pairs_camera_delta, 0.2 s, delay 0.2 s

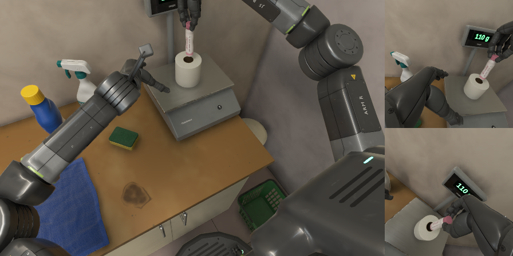R -11 -315 711, -4 56 83, -58 -69 44, 14, tips 15 31 124, 22 59 126, 4 61 125, -12 53 122, -28 55 109. L -113 -150 688, 51 1 86, 64 66 -38, 96, tips 15 16 121, 21 -107 124, 4 -110 123, -13 -111 120, -28 -108 100. Camera 738, 5 -56 -83

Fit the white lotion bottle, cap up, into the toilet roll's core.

R: position x=-2 y=+7 z=+8 rotation rx=+0.5 ry=-0.2 rz=+0.1 grip=-14 thumb thumb_x=+2 thumb_y=+14 thumb_z=-4 index index_x=-1 index_y=-10 index_z=-3 middle middle_x=+0 middle_y=-5 middle_z=-2 ring ring_x=+0 ring_y=+0 ring_z=+0 little little_x=+0 little_y=+0 little_z=+0 | L: position x=+0 y=+0 z=+0 thumb thumb_x=+0 thumb_y=+1 thumb_z=+0 index index_x=+0 index_y=-3 index_z=-2 middle middle_x=+0 middle_y=+0 middle_z=+0 ring ring_x=+0 ring_y=+0 ring_z=+0 little little_x=+0 little_y=+1 little_z=+0
